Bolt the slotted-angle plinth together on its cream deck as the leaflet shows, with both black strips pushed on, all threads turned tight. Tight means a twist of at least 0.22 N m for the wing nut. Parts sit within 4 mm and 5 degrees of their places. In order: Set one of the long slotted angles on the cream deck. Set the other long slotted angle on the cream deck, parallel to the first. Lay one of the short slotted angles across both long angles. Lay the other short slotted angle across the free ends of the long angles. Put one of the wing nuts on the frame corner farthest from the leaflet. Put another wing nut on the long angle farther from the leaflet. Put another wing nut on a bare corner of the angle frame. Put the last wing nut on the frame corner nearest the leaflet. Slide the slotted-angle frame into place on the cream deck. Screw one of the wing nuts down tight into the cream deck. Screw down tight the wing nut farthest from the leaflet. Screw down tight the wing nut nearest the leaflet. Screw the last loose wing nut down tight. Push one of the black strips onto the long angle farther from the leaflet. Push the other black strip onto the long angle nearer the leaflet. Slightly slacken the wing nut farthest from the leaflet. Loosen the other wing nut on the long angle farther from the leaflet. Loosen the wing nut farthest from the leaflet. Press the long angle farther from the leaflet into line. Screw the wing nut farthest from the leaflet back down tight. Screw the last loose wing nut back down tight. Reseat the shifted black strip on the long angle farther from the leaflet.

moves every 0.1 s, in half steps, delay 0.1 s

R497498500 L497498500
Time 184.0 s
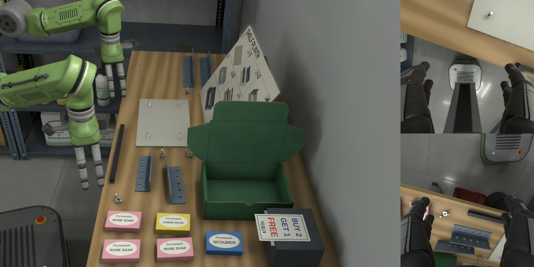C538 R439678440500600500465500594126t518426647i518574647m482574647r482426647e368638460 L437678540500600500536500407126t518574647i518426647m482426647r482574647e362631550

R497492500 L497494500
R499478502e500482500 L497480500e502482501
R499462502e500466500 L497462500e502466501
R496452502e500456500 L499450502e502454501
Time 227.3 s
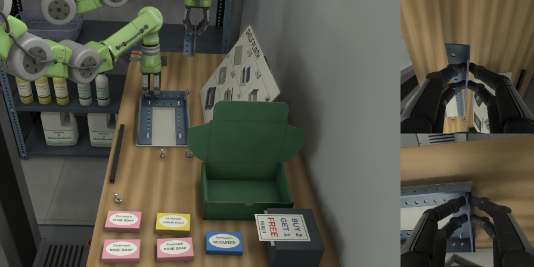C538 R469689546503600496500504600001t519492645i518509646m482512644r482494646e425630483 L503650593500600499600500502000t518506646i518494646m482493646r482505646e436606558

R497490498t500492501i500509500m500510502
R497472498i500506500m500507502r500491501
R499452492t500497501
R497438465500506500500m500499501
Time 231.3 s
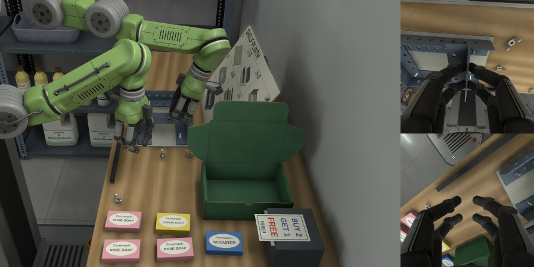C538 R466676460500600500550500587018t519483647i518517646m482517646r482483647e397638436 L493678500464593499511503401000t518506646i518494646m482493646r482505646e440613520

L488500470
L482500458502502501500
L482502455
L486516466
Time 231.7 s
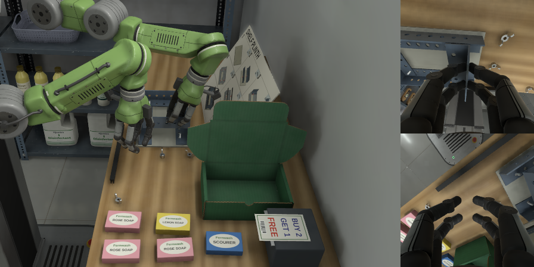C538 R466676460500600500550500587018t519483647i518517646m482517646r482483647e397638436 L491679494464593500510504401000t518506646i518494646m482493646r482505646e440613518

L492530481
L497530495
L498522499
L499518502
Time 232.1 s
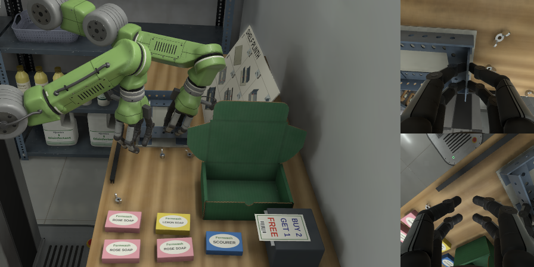C538 R466676460500600500550500587018t519483647i518517646m482517646r482483647e397638436 L489684489464593500510504401000t518506646i518494646m482493646r482505646e440617515

L496516502
L496516502
L497514500
L497508500
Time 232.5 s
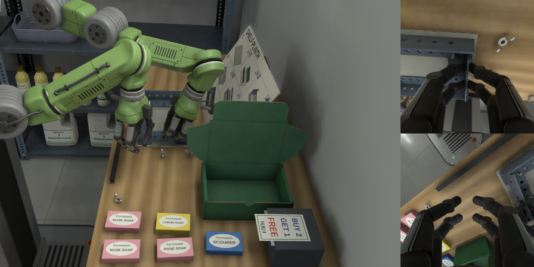C538 R466676460500600500550500587018t519483647i518517646m482517646r482483647e397638436 L489688489464593500510504401000t518506646i518494646m482493646r482505646e440619515

hold
L499500502
hold
Lt500479488i500532479m500527484r500471481
Lt500493497i500512495m500510496r500489495
Lt500501500i500499500m500499500r500501500
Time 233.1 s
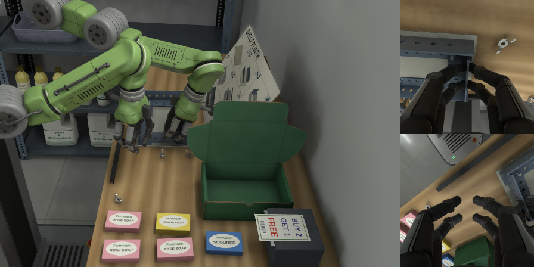C538 R466676460500600500550500587018t519483647i518517646m482517646r482483647e397638436 L489689489464593500510504401000t518506646i518494646m482493646r482505646e440620515

Lt500501500
Lt500501500i500499500m500499500r500502500
Lt500502500i500499500m500499500r500502500
Lt500506500i500494500m500495500r500506500
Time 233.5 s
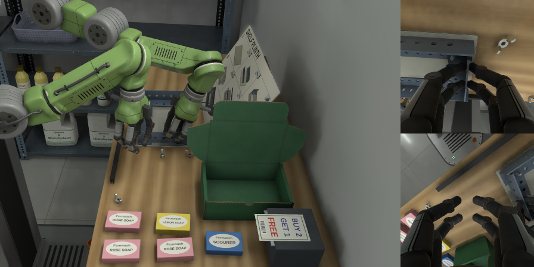C538 R466676460500600500550500587018t519483647i518517646m482517646r482483647e397638436 L489689489464593500510504401001t518509647i518492647m482490647r482508646e440620515

Lt500509499i500489499m500491499r500509500
Lt500506500i500492500m500493500
Lm500496500
hold
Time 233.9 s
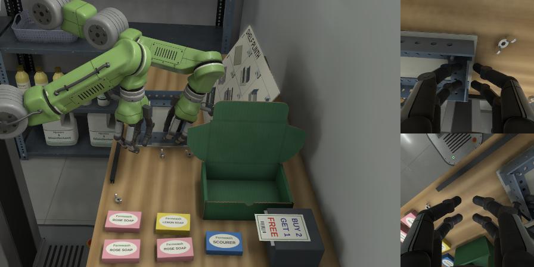C538 R466676460500600500550500587018t519483647i518517646m482517646r482483647e397638436 L489689489464593500510504401018t518517646i518483646m482483646r482516646e440620515

hold
L497496500
hold
L497496500
L499496502
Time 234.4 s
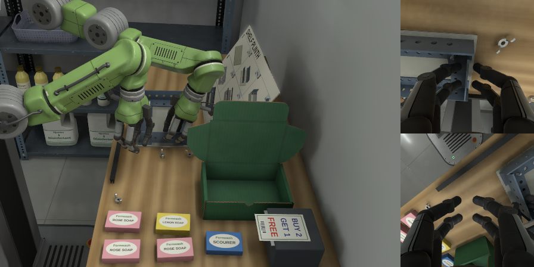C538 R466676460500600500550500587018t519483647i518517646m482517646r482483647e397638436 L489689489464593500510504401018t518517646i518483647m482482646r482517646e440620515

L499492502
L497476500
L496458502500496500500
L493442502505484497500
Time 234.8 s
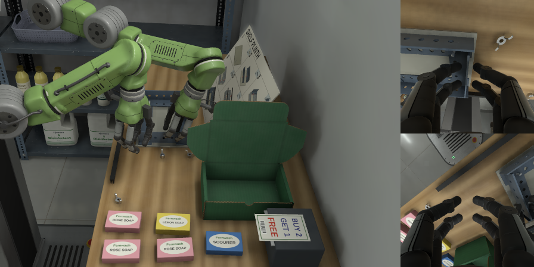C538 R466676460500600500550500587018t519483647i518517646m482517646r482483647e397638436 L489685489464593500510504401018t518517646i518483647m482482646r482517646e440619515

L490438503512468494500
L485460503519450492500
L481484505520438491500e468512508
L478498505522432489500e463520511
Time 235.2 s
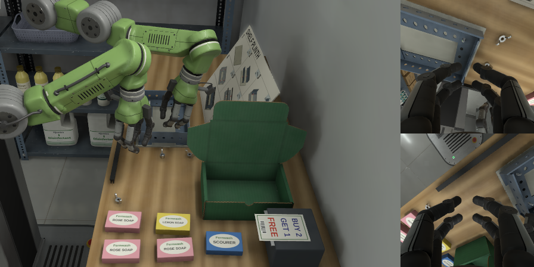C538 R466676460500600500550500587018t519483647i518517646m482517646r482483647e397638436 L488676490468595500532510406018t518517646i518483647m482482646r482517646e435616517

L478500505520430488500e461518510
L473498509520430488500e454518512
L464494510517430488500e448520514
L452490513514430486500
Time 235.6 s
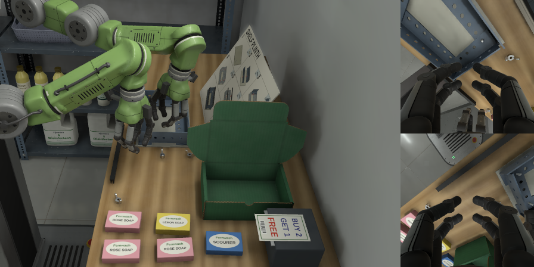C538 R466676460500600500550500587018t519483647i518517646m482517646r482483647e397638436 L483675491478598500578517441018t518517646i518483647m482482646r482517646e426620519

L438486514512430484500e420522526
L421480519511430483500e404518534
L407476523509432482500
L410486523505440484500
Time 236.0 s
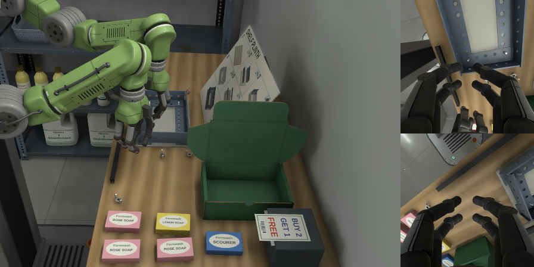C538 R466676460500600500550500587018t519483647i518517646m482517646r482483647e397638436 L469672494491600500599508488018t518517646i518483647m482482646r482517646e409625525

L425502517502452488500
L456522511502472494500
L481532505501488498500
L494524501
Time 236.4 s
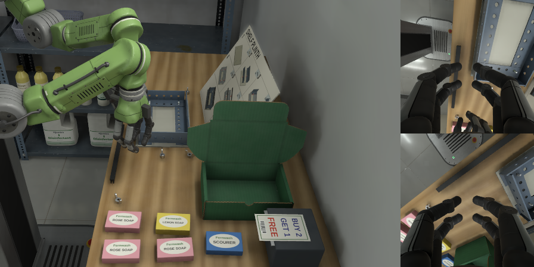C538 R465676461501600500550500587018t519483647i518517646m482517646r482483647e397638436 L456673498500600500598500518018t518517646i518483647m482482646r482517646e392631533

R503500500
R516498505
R536498516498502496500e533494513
R562498529497506495500e554494522
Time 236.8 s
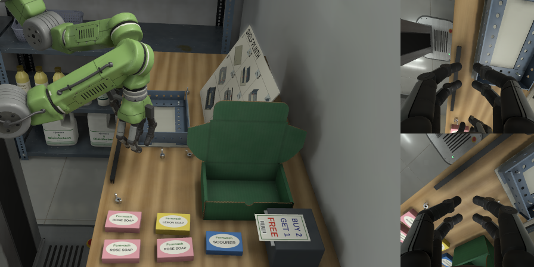C538 R468676461501600500550500587018t519483647i518517646m482517646r482483647e398638436 L456676498500600500598500518018t518517646i518483647m482482646r482517646e391632533

R583498538496506492500e572496529
R598500540496506492500
R606502541496504489500
R608506538496502486500
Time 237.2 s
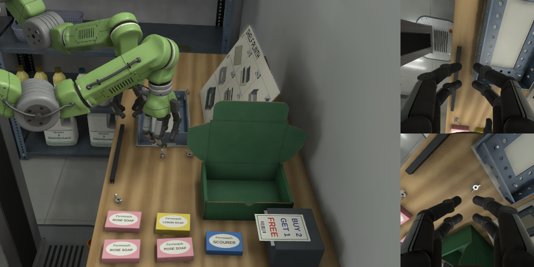C538 R487676469505600496554501584018t519483647i518517646m482517646r482483647e413637442 L456675498500600500598500518018t518517646i518483647m482482646r482517646e391633533

R603514531492498484500
R582532516492494484500
R556548504494492485500
R529550495496494489500
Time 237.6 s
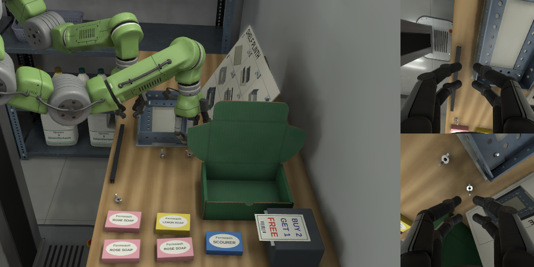C538 R507681474514599491552501586018t519483647i518517646m482517646r482483647e428637449 L456676498500600500598500518018t518517646i518483647m482482646r482517646e391633533

R511540496
R500524497
R498508499
hold
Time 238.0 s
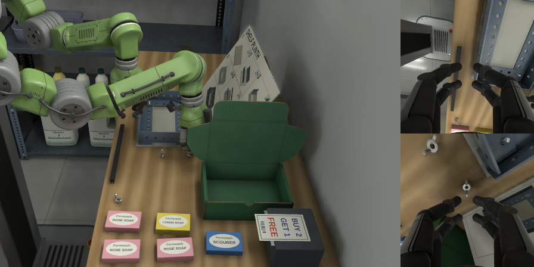C538 R509689473517598490550500586018t519483647i518517646m482517646r482483647e429640450 L456676498500600500598500518018t518517646i518483647m482482646r482517646e391633533

hold
R498508499500500497500t500503500i500498500m500498500r500503500
R497516498t500505500i500496500m500496500r500505500
R496520499t500505500
R498518499t500505500i500496500m500496500r500505500
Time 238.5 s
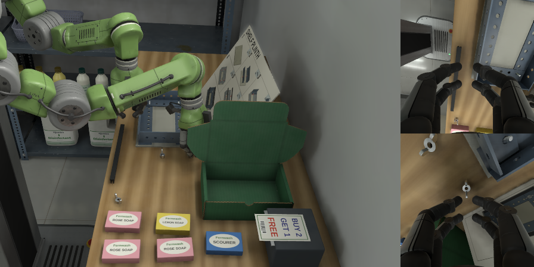C538 R510690473518598490550500586014t519485647i518516646m482516646r482485647e428641449 L456676498500600500598500518018t518517646i518483647m482482646r482517646e391633533

R498512499t500505500i500496500m500496500r500505500
R498508499t500505500i500496500m500496500r500505500
Rt500505500i500496500m500496500r500505500
Rt500504500i500496500m500496500r500505500
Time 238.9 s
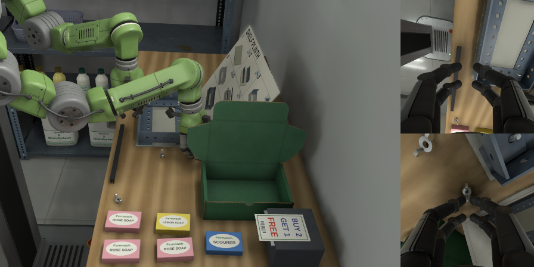C538 R510694473519598490550500586003t519492647i518511646m482511646r482491647e428642449 L456676498500600500598500518018t518517646i518483647m482482646r482517646e391633533

Rt500500499i500501500m500496500
Rm500496501
R497496500t500508497i500490496m500492496r500509496
R497480500t500519491i500475487m500477486r500524485
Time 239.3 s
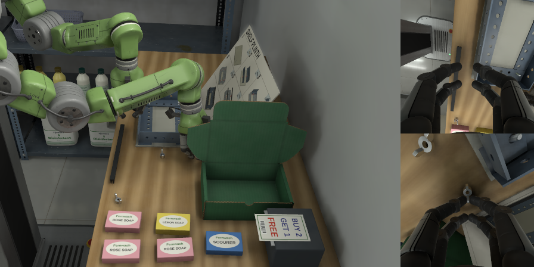C538 R510694473519598490550500586002t519493646i518511647m482508647r482494647e427642449 L456676498500600500598500518018t518517646i518483647m482482646r482517646e391633533

R494460501499496502500t500527484i500463476m500466475r500536474
R478440503499488504500t500527482i500461473m500464473r500538471
R456430504500476510500m500465474r500537472
R425436494500456516500t500526483m500465475
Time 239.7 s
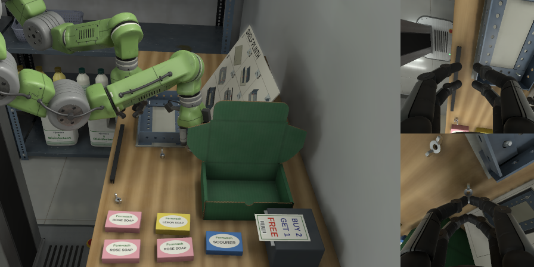C538 R508686473518598490547500588000t519496646i518509646m482506645r482496646e427640449 L456676498500600500598500518018t518517646i518483647m482482646r482517646e391633533

R402450478501440518500
R392464455499430517500
R396474435498428516500
R400480423497430513500e408470455 Le501502498
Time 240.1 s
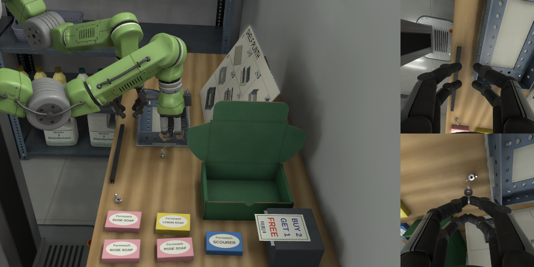C538 R490675469510599496509503600000t519497646i518509646m482506645r482496646e415637443 L456676498500600500598500518018t518517646i518483647m482482646r482517646e391633533

R404482421497430510500
R406482420498430509500
R406486420498430509500
R416496428499438507500e417486485
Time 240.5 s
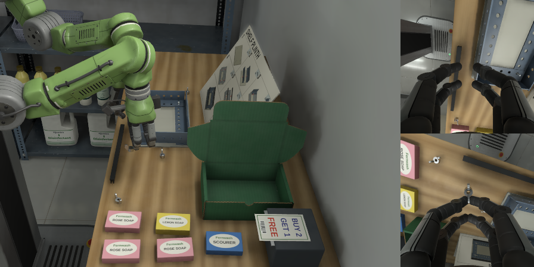C538 R469671453505600499459503591000t519497646i518509646m482506645r482496646e395631435 L456676498500600500598500518018t518517646i518483647m482482646r482517646e391633533

R431510442499450507500e436500497 L501498498
R456526465498468506500e460508502 L510500487
R480534484499486504500e482512501 L525500472e528492484
R495526493499496502500e494508501 L540504453e546496471
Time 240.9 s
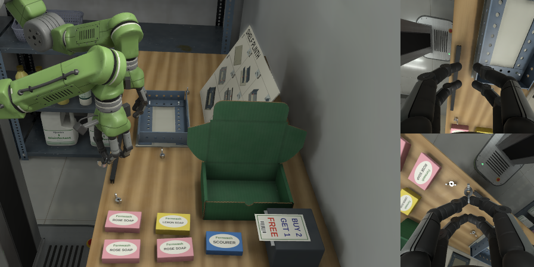C538 R455672441502600500430501571000t519497646i518509646m482506645r482496646e380630433 L457675497500600500598500518018t518517646i518483647m482482646r482517646e392634532

R501510498 L554504438
R500502500 L563510430
L568512424
L571518424
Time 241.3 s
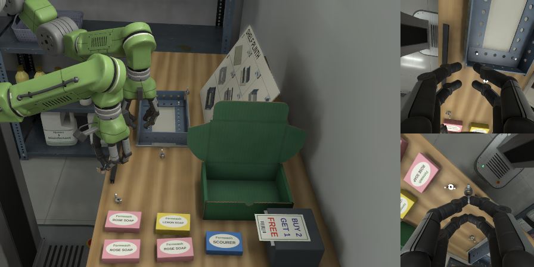C538 R455676441501600500428501570000t519497646i518509646m482506645r482496646e379631433 L468677485499600501598501518018t518517646i518483647m482482646r482517646e405633524

L569524430
L556532445
L540540460
L522542479
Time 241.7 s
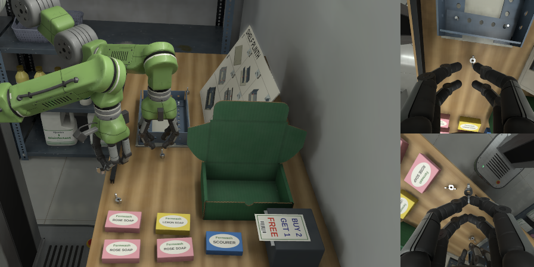C538 R455676440501600500428501570000t519497646i518509646m482506645r482496646e379631433 L482682470499600501598501518018t518517646i518483647m482482646r482517646e420633513

L506536492
L499520502
hold
L498500503
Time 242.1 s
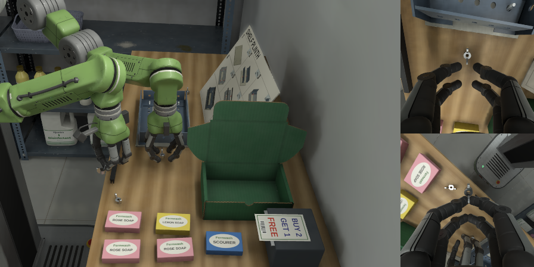C538 R455676440501600500428501570000t519497646i518509646m482506645r482496646e379631433 L485689467499600501598501518018t518517646i518483647m482482646r482517646e422635511

hold
L499502502t500498500i500503500m500502500r500498500
L497508500498500499500t500495500i500505500m500504500r500496500
L497516500i500505500m500504500
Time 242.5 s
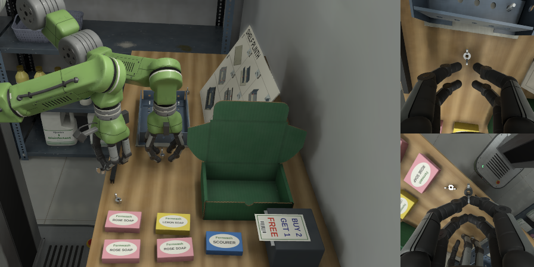C538 R455676440501600500428501570000t519497646i518509646m482506645r482496646e379631433 L485690467500600500598500518018t518517646i518483647m482483646r482517646e422635511

L496520502t500495500i500505500m500504500r500496500
L496518502t500495500i500505500m500504500r500496500
L497514500t500495500i500505500m500504500r500496500
L499506502t500495500i500505500m500504500r500496500
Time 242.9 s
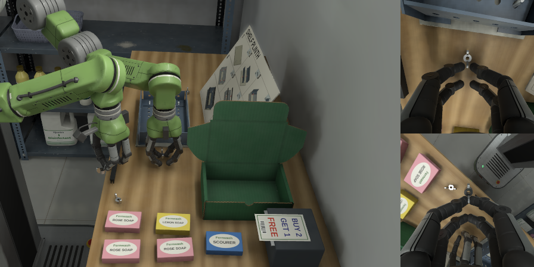C538 R455676440501600500428501570000t519497646i518509646m482506645r482496646e379631433 L485694467500600500598500518005t518510646i518489647m482487646r482512646e421637511

L499502502t500498500i500503500m500505500r500496500
Lt500501500i500500499r500496500
Lm500505500r500496500
Lt500493497i500510496m500507497r500494497
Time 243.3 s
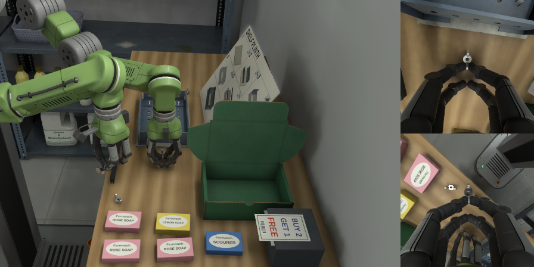C538 R455676440501600500428501570000t519497646i518509646m482506645r482496646e379631433 L485695467500600500598500518001t518508647i518491647m482492647r482508646e422637511

Lt500482491i500525487m500521487r500479488
Lt500474484i500537476m500533476r500467477
L499490502t500472482i500539472m500535474r500465474
L499474502i500538473
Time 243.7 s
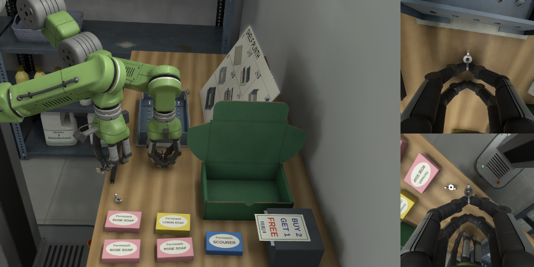C538 R455676440501600500428501570000t519497646i518509646m482506645r482496646e379631433 L485695467500600500598500518000t518506646i518493646m482495645r482505645e421637511

L501450506501496498500t500473483r500466475
L503426510501486498500
R501498511 L511412524500472500500
R508498532503498500500 L521406545499454502500
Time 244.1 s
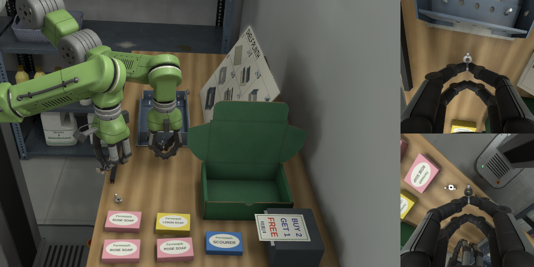C538 R455676440501600500428501570000t519497646i518509646m482506645r482496646e379631433 L485685468501600500597499522000t518506646i518493646m482496645r482505645e422634512

R518496558504496498500 L528418571499446502500
R526496582507496495500 L528442594502452501500
R531494599508498493500 L524468611502462501500
R534492609508498493500 L521484619502470501500
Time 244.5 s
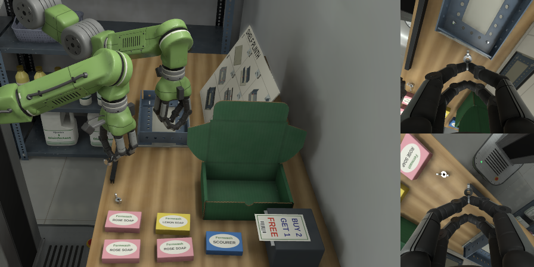C538 R458676451502600502427500568000t519497646i518509646m482506645r482496646e385633432 L491669481501600499585500553000t518506646i518493646m482496645r482505645e424628516

R536492613508496493500 L519496620500478500500
R536492613509496495500 L519500620500482500500
R536492613509496495500 L516504621502482501500e500490538
R538492612511496493500e535502523 L516504618503482500500e504492537
